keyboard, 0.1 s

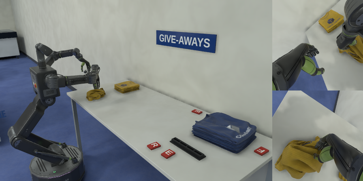R -448 747 2198, 14 91 -39, -30 41 86, 19, tips 15 30 124, 21 64 125, 4 64 125, -12 65 122, -27 66 110. L -560 585 2321, -11 99 -9, -81 -14 -56, 59, tips 15 -10 124, 21 -84 126, 4 -84 125, -13 -84 121, -27 -87 109. Base. Camera 828, -1 34 94, 100 3 0

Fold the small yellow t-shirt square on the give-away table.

R> f1 L> x1
